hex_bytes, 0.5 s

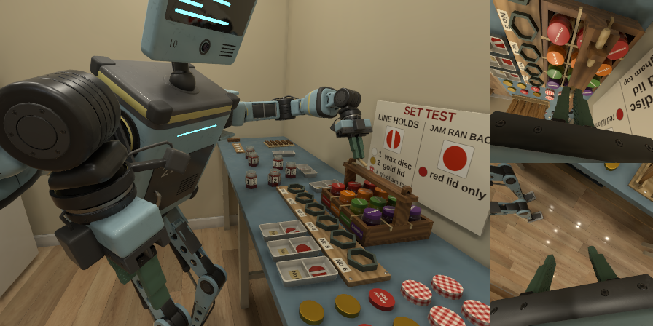R -127 235 246, 11 98 16, 82 0 -58, 55. L 383 256 829, 9 85 -52, 98 1 18, 8. Base. Camera 460, 0 32 95, 100 1 0

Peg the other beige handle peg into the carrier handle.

8008008008008008007F536C8B3AFE8265A481DFF2800800800
